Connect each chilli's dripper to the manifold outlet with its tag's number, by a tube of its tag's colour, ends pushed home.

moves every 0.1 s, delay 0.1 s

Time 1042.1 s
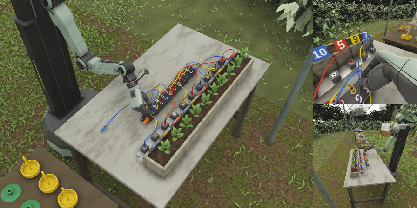C551 R491856525557582498484509402000t520543648i522569650m508554576r487551568e395839605

Rt501514496
hold
R500502501t501517495i503483494
R500504501t501519493i503482493
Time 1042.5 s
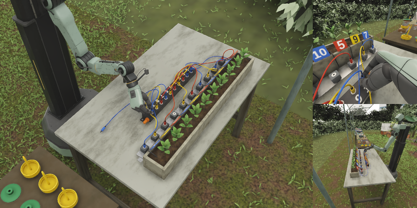C551 R491856526557582498484509402000t520543649i522568650m508554576r487551568e395839605

R500506500
R500508500
R500507501
hold
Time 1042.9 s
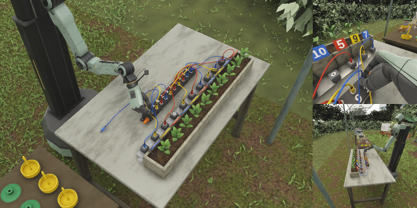C551 R491857525558582498484508402000t520543648i522568650m508554576r487551568e394839605

hold
R501502500
R501499500
Rt501513496i502487495m500500502r500499502
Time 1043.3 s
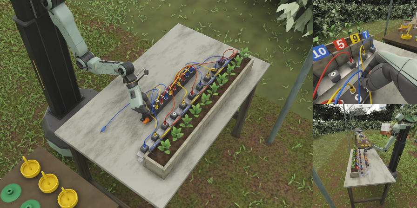C551 R491857525557582498484509402000t520543648i522568650m508554576r487551568e395839605

Rt500504499i500497499m500496505r500497507
R500499501t500497500i499504500m500499511r500497509
Rt500496500i499505500r500497508
R500500500t500496500i499505500m499501507r500500506
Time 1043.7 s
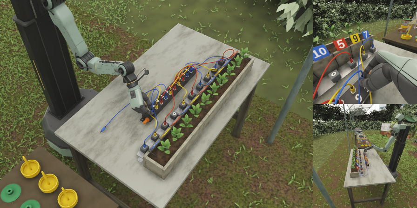C551 R491856526557582498484509402002t519541648i521572650m508552586r487548576e395839605

R500499500
R501495500498500502500i500501500m500500502
R502490501496500505500
R503488502495500506500
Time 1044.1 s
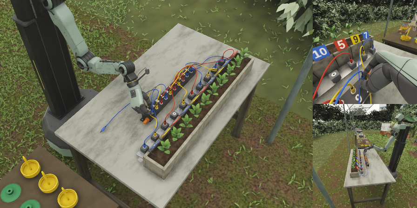C551 R491854526554584495484505402006t519538648i521574650m508552589r487548580e396839605

R503489501495500505500
R502493500497500503500
hold
hold
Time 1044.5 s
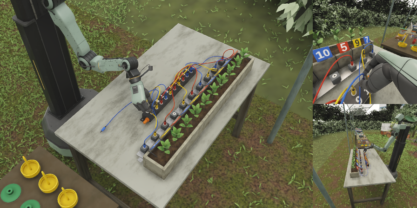C551 R492851526550586492483500401006t519538648i521574650m508552589r487548580e399838605

Rt500501500i500499500
Rt500504500i500496500
hold
Rt500504500i500496500
Rt500503500i500496500
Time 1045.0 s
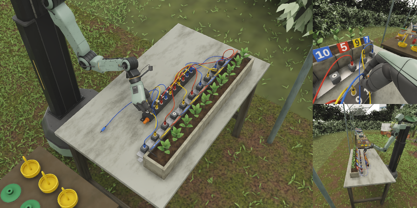C551 R492851526550586492483500401000t519542648i521570650m508552589r487548580e399838605

Rt500501500i500498500
Rt501507498i501492498m500500498r500500498
Rt501513496i502486495m500500496r500500496
Rt501514496i502486495
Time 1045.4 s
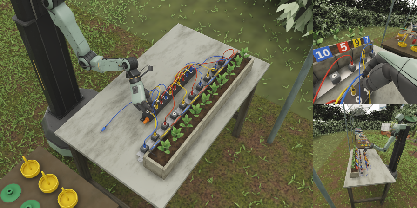C551 R492851526550586492483500401000t520545648i522566650m508552587r487548578e399838605

R500502500m500500496r500500496
R499505500t501512496m500500496r500500497
R499508500t501511497i502489496m500500496r500500497
R499510501t501509497i502490496m500500496r500501497
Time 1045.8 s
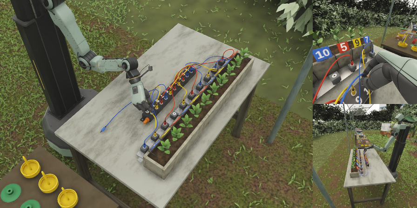C551 R492852526550586491483500401000t520546648i522566650m508553582r487548573e398838605

R499512501i502491497m500500496r500501497
R500514500t500508497r500501497
R500515500t500510497i501490497m500500497r500501497
R500513500t500510497i501489496m500501497
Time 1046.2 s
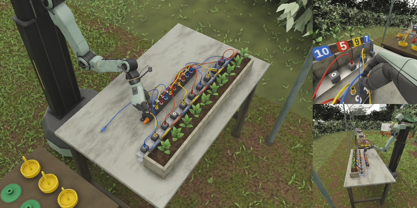C551 R492853526551586491483499401000t521546648i523566650m508553578r487550570e397838606

R499513501t500511497i501488496r500501498
Rr499502499
hold
Ri502489496
R500511501t499510497i502490497
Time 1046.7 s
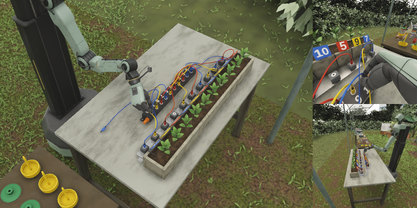C551 R492854526551585491483499401000t522546648i522566650m508554576r486552568e397839606

R501506500t499509497
R502501500i501491497
R502499500t499508498
R501499500i501492497
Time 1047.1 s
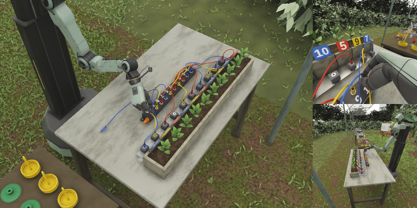C551 R492853526550586491483500401000t521545648i522566650m508554576r486552568e398838605

R501499500t499504499i500496498m500500502r501499502
Rt499498500i499502500m500499505r501497508
Rt499494500i499506500m500499511r500498508
Rt500493500i499507500m500499507r500499507
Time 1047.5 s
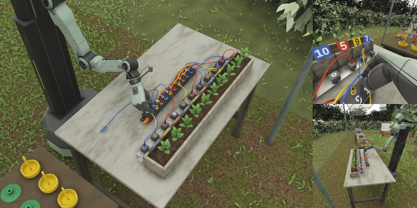C551 R492853526550586492483500401000t520543648i522569650m508552581r487549574e398838605

Rr500499506
Rt500498500i500503500m499500503
hold
R498499501t500499500i500501500
